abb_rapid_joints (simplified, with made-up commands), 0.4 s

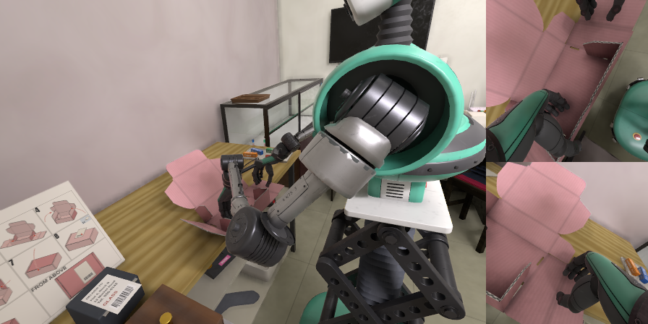R joints 33 62 -65 115 17 -48 76, 441 -192 37, 6 18 -98, 100 -5 5, 34, tips 15 22 124, 21 71 126, 4 71 125, -12 71 122, -27 73 109. L joints 38 23 -57 94 35 -89 22, 411 54 33, -37 27 -89, -78 43 46, 65, tips 15 -4 124, 21 -82 125, 4 -86 125, -13 -82 122, -27 -84 109. Torso joints 333. Base. Camera 12 623 563, 49 -77 -41, -86 -49 -10
T_ROB_R: MoveAbsJ [32.6,62.3,-65.0,115.2,17.4,-47.6,76.4], v10, fine, tool0;
T_ROB_R: g_MoveTo 33.6;
T_ROB_R: Set_thumb [15.2,22.4,124.2];
T_ROB_R: Set_index [20.7,70.9,125.7];
T_ROB_R: Set_middle [4.1,71.0,125.1];
T_ROB_R: Set_ring [-12.3,71.4,121.8];
T_ROB_R: Set_little [-27.4,73.2,109.3];
T_ROB_L: MoveAbsJ [38.4,22.7,-56.8,94.2,35.3,-88.9,22.5], v10, fine, tool0;
T_ROB_L: g_MoveTo 65.3;
T_ROB_L: Set_thumb [15.2,-3.8,123.8];
T_ROB_L: Set_index [21.1,-82.2,125.1];
T_ROB_L: Set_middle [4.4,-86.0,124.9];
T_ROB_L: Set_ring [-12.6,-81.5,121.7];
T_ROB_L: Set_little [-27.3,-83.7,109.1];
Set_torso [332.5];
Set_base [0.0,0.0,0.0];

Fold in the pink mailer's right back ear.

T_ROB_R: MoveAbsJ [39.4,56.5,-62.6,100.9,35.8,-49.0,70.6], v200, fine, tool0;
T_ROB_R: g_MoveTo 33.1;
T_ROB_R: Set_thumb [15.2,23.1,124.2];
T_ROB_R: Set_index [21.2,71.1,125.1];
T_ROB_R: Set_middle [4.1,71.2,125.1];
T_ROB_R: Set_ring [-12.3,71.2,121.8];
T_ROB_R: Set_little [-27.4,73.8,108.6];
T_ROB_L: MoveAbsJ [38.2,22.4,-57.5,92.6,35.4,-89.4,22.0], v20, fine, tool0;
T_ROB_L: g_MoveTo 65.2;
T_ROB_L: Set_thumb [15.2,-6.3,124.0];
T_ROB_L: Set_index [21.4,-86.1,125.5];
T_ROB_L: Set_middle [4.3,-85.4,125.2];
T_ROB_L: Set_ring [-12.6,-81.3,121.7];
T_ROB_L: Set_little [-27.4,-83.7,109.1];
